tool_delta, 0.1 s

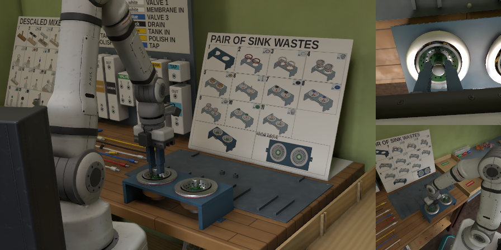R -114 524 1320, 1 100 1, 78 0 -63, 21. Camera 618, -1 29 96, 100 5 0

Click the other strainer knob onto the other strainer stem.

R500501498500500500491
